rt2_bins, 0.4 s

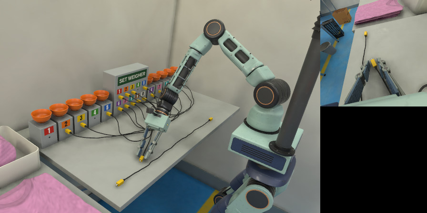R 402 307 848, -11 70 -70, 99 14 -1, 28. Camera -142 1078 1518, 49 -76 -42, -81 -58 11

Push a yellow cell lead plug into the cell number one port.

0 128 128 128 128 128 128 255
